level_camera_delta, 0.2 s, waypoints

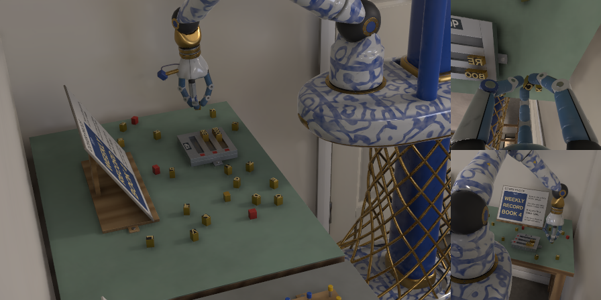R -122 911 1868, 5 100 3, 6 -4 100, 13, tips 0 -13 145, 14 5 146, -15 5 146. Base. Camera 990, -2 50 87, 100 5 0

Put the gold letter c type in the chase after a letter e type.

R512501442501480492487t500500500i495500498m505500498 B500500500
